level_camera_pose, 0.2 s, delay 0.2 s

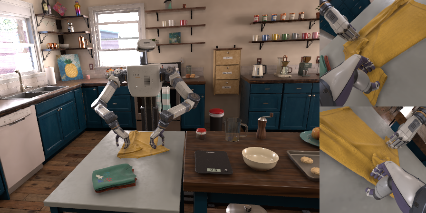R -293 658 1393, -22 98 1, 97 22 -4, 39, tips 15 19 124, 21 73 125, 4 74 125, -13 74 122, -28 77 109. L -32 659 1378, 22 98 -1, 98 -22 -4, 40, tips 15 -19 124, 21 -74 126, 4 -74 125, -12 -75 121, -27 -77 109. Base. Camera 1481, -1 27 96, 100 4 0
R427664598478598501597522496039t500500500i500500500m500500500r500500500l500500500 L492665595522598499598478496040t500500500i500500500m500500500r500500500l500500500 B500500500

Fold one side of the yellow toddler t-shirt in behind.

R426665598478597501597522496042i500503500m501502500 L494665595522598500597478496040
